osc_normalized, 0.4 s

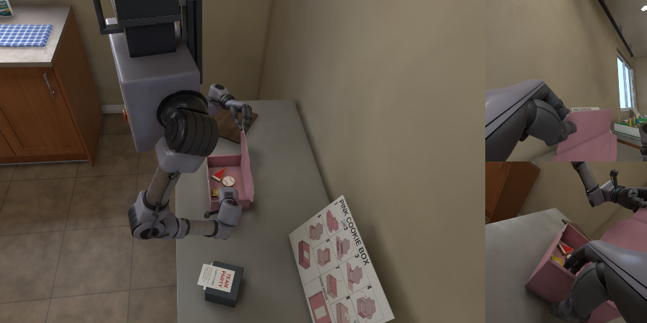R 204 -49 46, 10 20 -97, 25 94 22, 52, tips 14 13 124, 24 80 125, 5 80 125, -11 39 64, -27 38 59. L 340 131 278, -10 -90 -43, -64 39 -66, 0, tips 19 -39 124, 21 -54 127, 5 -45 121, -12 -43 56, -28 -40 51. Base. Camera -99 -780 1252, 29 58 -76, 93 -36 8

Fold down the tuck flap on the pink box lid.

[0.000, 0.000, 0.000, 0.000, 0.000, 0.000, -0.09, 0.000, 0.000, 0.000, 0.000, 0.000, 0.000, 0.000, 0.000, 0.000, 0.000, 0.000, 0.000, 0.000, 0.000, 0.000, -0.102, 0.021, -0.039, -0.030, -0.450, -0.023, 0.99, -0.007, -0.003, 0.004, -0.003, 0.004, -0.007, 0.000, -0.007, 0.006, 0.000, 0.000, 0.000, 0.000, 0.000, 0.000, 0.000, 0.000, 0.000]
